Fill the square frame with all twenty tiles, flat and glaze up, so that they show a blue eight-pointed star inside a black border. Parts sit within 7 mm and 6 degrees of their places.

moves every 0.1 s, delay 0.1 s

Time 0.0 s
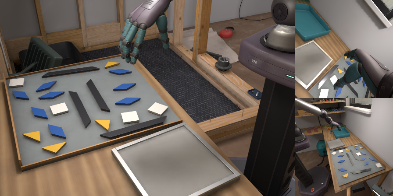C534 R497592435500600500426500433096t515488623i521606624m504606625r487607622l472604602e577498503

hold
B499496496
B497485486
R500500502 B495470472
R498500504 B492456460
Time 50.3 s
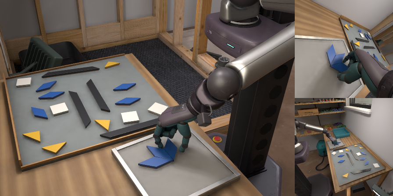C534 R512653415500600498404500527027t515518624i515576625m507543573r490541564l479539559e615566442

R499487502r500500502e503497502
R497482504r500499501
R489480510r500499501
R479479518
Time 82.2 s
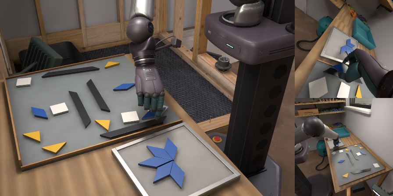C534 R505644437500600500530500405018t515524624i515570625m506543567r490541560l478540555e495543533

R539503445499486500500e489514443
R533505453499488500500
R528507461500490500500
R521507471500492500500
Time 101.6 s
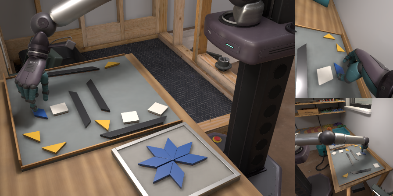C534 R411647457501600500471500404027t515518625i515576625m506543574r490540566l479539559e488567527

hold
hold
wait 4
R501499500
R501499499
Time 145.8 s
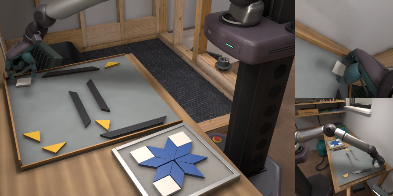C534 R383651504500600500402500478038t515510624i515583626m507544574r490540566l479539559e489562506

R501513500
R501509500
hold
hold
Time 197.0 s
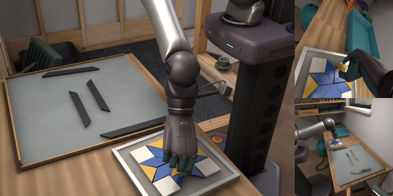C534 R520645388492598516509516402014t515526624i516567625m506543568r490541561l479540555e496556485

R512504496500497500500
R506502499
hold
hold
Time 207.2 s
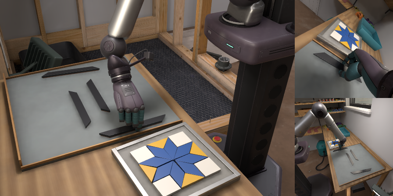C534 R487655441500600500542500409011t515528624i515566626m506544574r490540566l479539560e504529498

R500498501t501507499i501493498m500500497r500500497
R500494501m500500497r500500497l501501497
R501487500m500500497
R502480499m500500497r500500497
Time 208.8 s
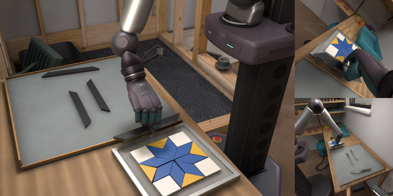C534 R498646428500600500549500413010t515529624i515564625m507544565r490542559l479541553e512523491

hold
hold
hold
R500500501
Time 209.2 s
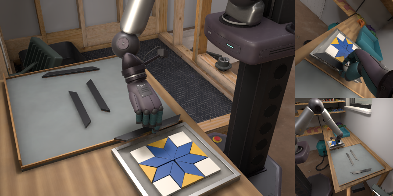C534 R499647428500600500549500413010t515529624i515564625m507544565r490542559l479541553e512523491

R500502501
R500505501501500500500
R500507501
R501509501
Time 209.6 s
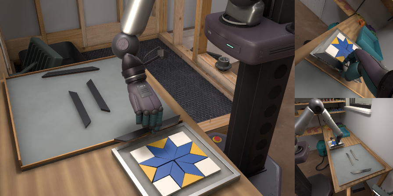C534 R498647428500600500549500413010t515529624i515564625m507544565r490542559l479541553e511523491

R501509501501500500500
R501508501
R500506501
hold
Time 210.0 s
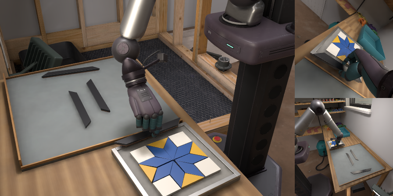C534 R499650428500600501549501413010t515529624i515564625m507544565r490542559l479541553e510525490

hold
R501500501
hold
hold
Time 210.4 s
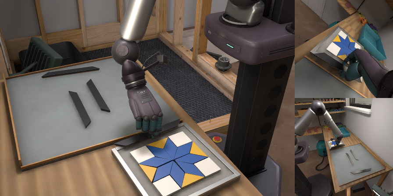C534 R498652428500600501549501413010t515529624i515564625m507544565r490542559l479541553e510526489

hold
Rt501505499i501495499
Rt500502500i500498500
Rt500499500i500501500
Rt500497500i500503500
Rt500496500i500504500
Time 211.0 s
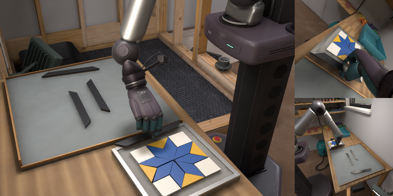C534 R499652428500600501549501413012t515528624i515565626m507544565r490542559l479541553e510526489

hold
Rm500500502r500500502l500499502
Rm500500506l500498503
R500499502499500500500
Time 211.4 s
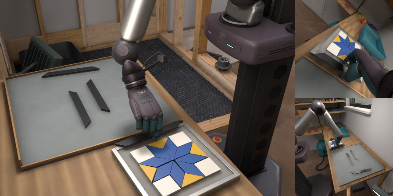C534 R499652428500600501549501413017t515524624i515569626m507544566r490541560l479540554e510526489

R500498503494500497500m499500505r500500502l501499503
R499496504488500494500m499499503l500500502
R500495502488500494500m500500502r500500502
R502496498m500500502r499500502l500500502
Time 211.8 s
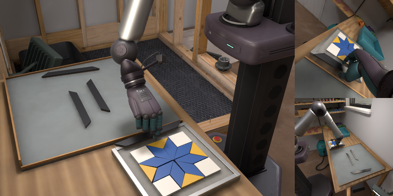C534 R498651428505600493549492413017t515524624i515569626m506543572r490541562l479539557e506528495

R504497494
R506499492r500500502
R506500491m500500501l500500501
R506500491t500501500
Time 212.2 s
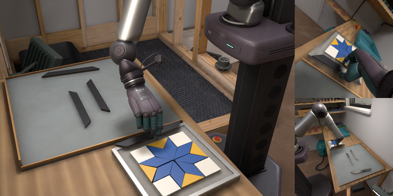C534 R500650426506599490549488414018t515524625i515569626m506543574r490541564l479539559e505529496

R505500492r500499501
R505500493
R504500495
R503500497
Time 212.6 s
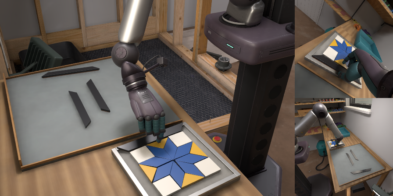C534 R501651424506599490549488414017t515524625i515569626m506543574r490541566l478539560e505530495

hold
R501499500
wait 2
R501497501t500499500i500502500
R500494501
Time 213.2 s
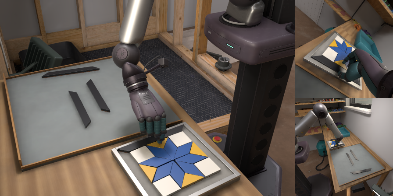C534 R502651423506599490549488414017t515524625i515569626m506543574r490540566l478539560e505530494

R500490502
R498486504t500499500
R492484512500501500500
R484484521500502500500
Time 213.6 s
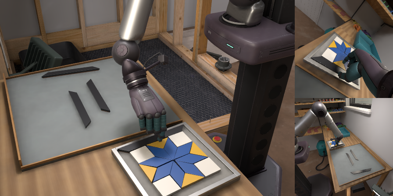C534 R501647424506599490549488414019t515523625i515571626m506543574r490540566l478539560e506527495

R474487534501502501500
R466490545501503501500e501491521
R460494553501503501500
R457497558502504501500
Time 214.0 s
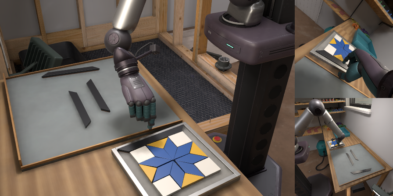C534 R491644435505599490547489412019t515523625i515571626m506543574r490540566l478539560e507524502

R455499560502504501500
R455499561502504501500
R455499561502504501500e493505523
R455499561502504500500e492507521
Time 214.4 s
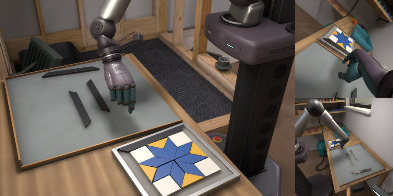C534 R479644451503600492543491410019t515523625i515571626m506543574r490540566l478539560e505524508

R455499560502504501500
R455500560502503501500
R455500560502503501500
R455500560502504501500
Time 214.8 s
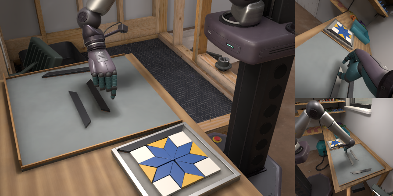C534 R464643470502600494540493409019t515523625i515571626m506543574r490540566l478539560e503527515

R455499560503504501500
R455499560503504501500e488522518
R455499560502504501500e487525518
R455500560502504501500
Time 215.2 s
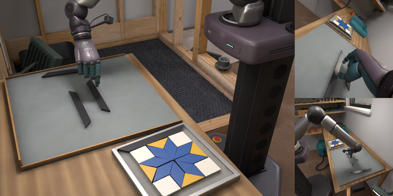C534 R450644488501600496536496407019t515523625i515571626m506543574r490540566l478539560e499532522

R456500559502504501500
R457500558502503501500
R460502555502503501500
R463503550502503500500
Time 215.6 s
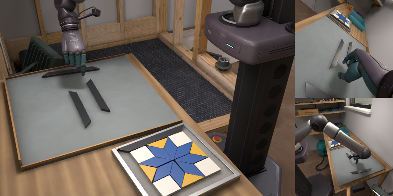C534 R435644506501600498532497405019t515523625i515571626m506543574r490540566l478539560e495541528

R468506543502503500500
R473507536502503501500
R480507527
R486507520
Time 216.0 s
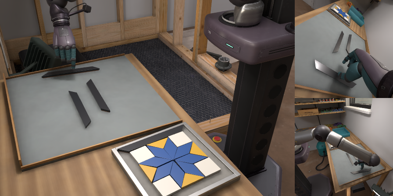C534 R425646520501600499529499404019t515523625i515571626m506543574r490540566l478539560e491554534

R492506513
R496505507
hold
hold
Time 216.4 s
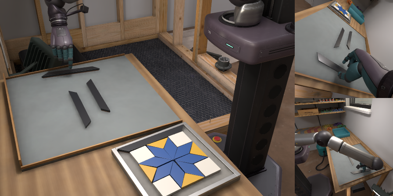C534 R421648524500600500529500404019t515523625i515571626m506543574r490540566l478539560e490562536

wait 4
R501499499
R501499498
hold
hold
R502499499
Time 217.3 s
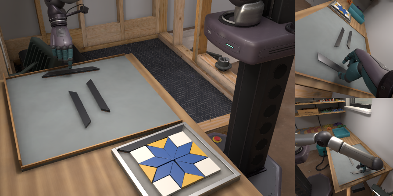C534 R421648524500600500529500404019t515523625i515571626m506543574r490540566l478539560e490562536

hold
hold
hold
R501502500
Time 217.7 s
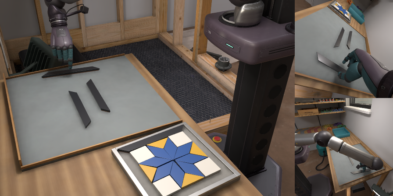C534 R421648524500600500529500404019t515523625i515571626m506543574r490540566l478539560e490562536

R501505500
R501510500
R501514500
R501515500
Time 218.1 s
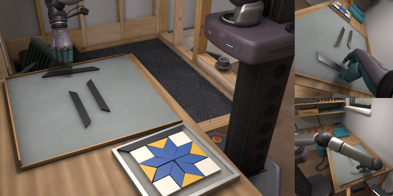C534 R421651524500600500529500404019t515523625i515571626m506543574r490540566l478539560e489564536

R501514500
R501511499
R501508499
hold
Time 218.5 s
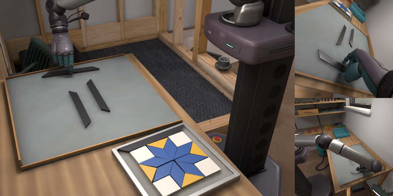C534 R421655524500600500529500404019t515523625i515571626m506543574r490540566l478539560e489567536

hold
R501500500
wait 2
Ri499500499
Rt500506500i499493500
Ri500494500
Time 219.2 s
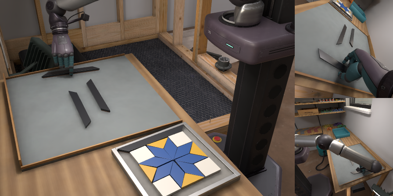C534 R421655524500600500529500404019t515523625i515571625m506543574r490540566l478539560e489568536

hold
Rt500505500i501493500
Rt500505500
Rt500502499i500496499
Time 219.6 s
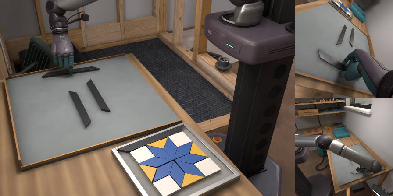C534 R421655524500600500529500404011t515529625i515566626m506543574r490540566l478539560e489568536

Rt501506498i501493497m500500498r500500499l501501499
Ri501492497m500500497r500500497l501500497
R501499500t501508498i502491498
R501495500i501492498m500500497r500500497l501500497
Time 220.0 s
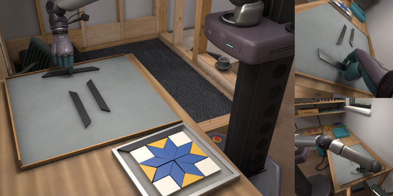C534 R421655524500600500529500404010t515529624i515564625m506544572r490540564l479539558e489568536

R501491500m500500497r500500497l500500497
R502483499m500500497
R504477496m500500497r500501497l500501498
R510473488
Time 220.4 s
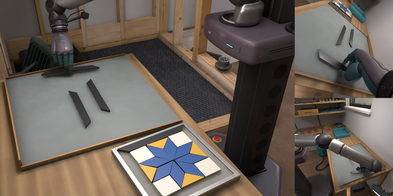C534 R421653524500600500529500404009t515529624i515564625m507544569r490540560l479539555e489566536

R517473478m500500497l500501499
R526477464500499500500e510449482
R534483452500498500500e512448476
R541490444500497500500e513451472
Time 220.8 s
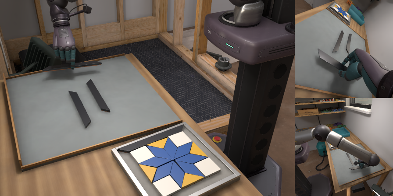C534 R428645515500600500529500404010t515529624i515564625m507544566r490541559l478540553e492550532

R544494440500497500500
R546497438500497500500
R546498438500497500500
R547499437500497500500
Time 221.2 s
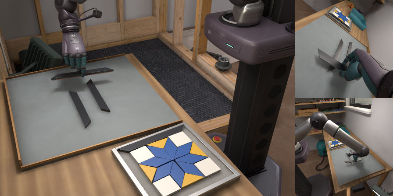C534 R440644498500600500532500405010t515529624i515564625m507544565r490541559l478540553e496539526

R547499437500497499500
R547499437500497499500
R546498437500497500500e513481471
R546498437500497500500e513483471
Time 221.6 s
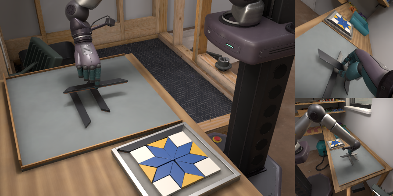C534 R454644479500600500535500406009t515529624i515564625m507544565r490541559l478540553e500530518

R546499437500497500500e513485470
R546499438500497500500e512488471
R546499438499497500500e512490471
R546499438499497500500
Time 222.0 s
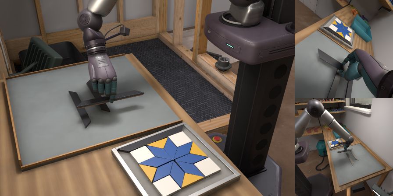C534 R468644459500600501538501408009t515529624i515564625m507544565r490541559l478540553e505525509

R546499438
R546499438500497500500
R546498438500497500500
R546499438500497500500
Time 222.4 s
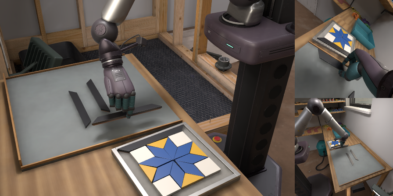C534 R482644439500600500541500409009t515529624i515564625m507544565r490541559l478540553e508523500

R546499438499497500500e514501464
R546499438499497500500
R546499438
R545498438500497500500
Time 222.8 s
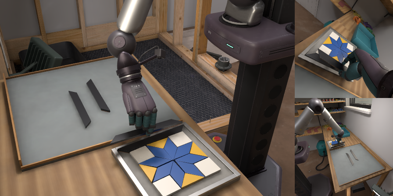C534 R497644420500600500544500410009t515529624i515564625m507544565r490541559l478540553e512523489

R545498438
R545498439499497500500
R545499440499497500500
R542501444e523512460
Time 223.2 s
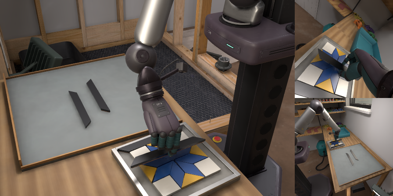C534 R512644398500600500547500412009t515529624i515564625m507544565r490541559l478540553e519526474

R539502448499498500500
R534503455499498500500
R528504463
R521504472
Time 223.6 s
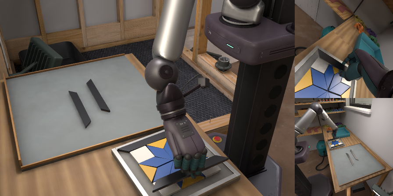C534 R522645384500600500549500413009t515529624i515564625m507544565r490541559l478540553e525529465

R516504480500499500500
R510503488
R506502494
hold
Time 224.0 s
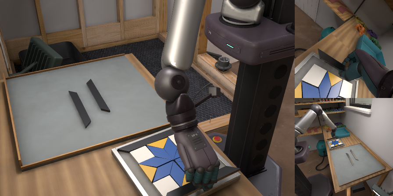C534 R527646377501600500550500413009t515529624i515564625m507544565r490541559l478540553e528532459

R501499500499500501500
hold
hold
R500499501
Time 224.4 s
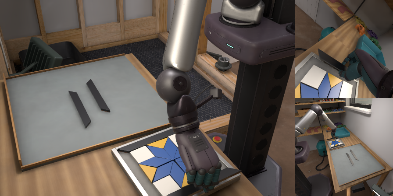C534 R528647377500600500550500413009t515529624i515564625m507544565r490541559l478540553e528532459

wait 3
R500498502
hold
hold
R500500502
R500502502501500500500
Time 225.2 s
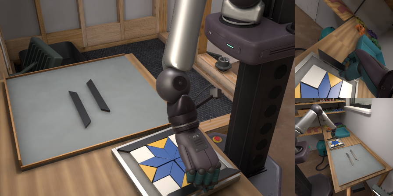C534 R527647377500600500550500413009t515529624i515564625m507544565r490541559l478540553e528532459

R500505502
R501507501501500501500
R501509501
R500509501501501502500
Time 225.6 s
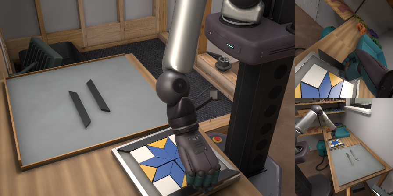C534 R527649377499600501550501413009t515529624i515564625m507544565r490541559l478540553e528534458

R500508502
R500506502
hold
hold
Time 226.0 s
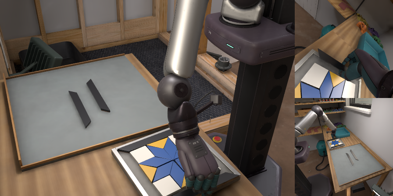C534 R527651377498600502549502413009t515529624i515564625m507544565r490541559l478540553e528535458

R501499501
hold
Rt499508498m500501500r499501499l500501499
hold
Rt500506499i501494499
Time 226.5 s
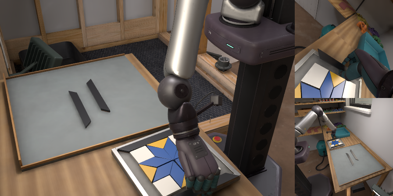C534 R527652377498600502549502413010t515529624i515564625m507544565r490542558l478541553e528535457

Rt501502500i500498500m500499500r501500500l500499501
R500499501t501499500i500501500m500499500r501499501
Rt501497500i500503500
Rt500496500i500504500
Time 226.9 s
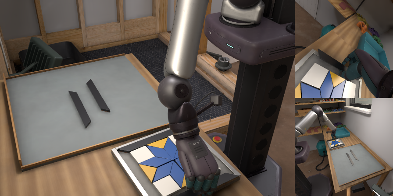C534 R527652377498600502549502413012t515528625i515566626m507544565r491541559l478540554e528535457

Ri500503500
Rt500498500m500500502r500500502l501500502
Rm500500506r500498503l501499504
Rr500498503
